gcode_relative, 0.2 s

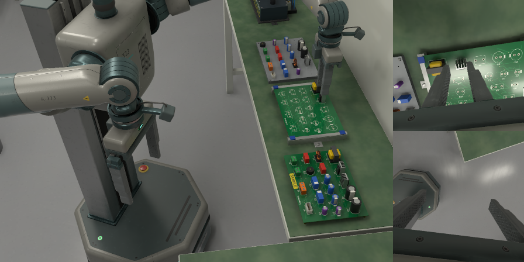R 386 -463 266, 0 0 -100, 0 -100 0, 128. L 675 198 74, 0 0 -100, 45 -90 0, 34. Base. Camera 805 -1031 1039, -32 65 -69, 93 37 -7

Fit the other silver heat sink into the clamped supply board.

T2 G91 G1 X-14.1 Y31.5 Z1.5 A0.0 B0.0 C0.0 S35.1
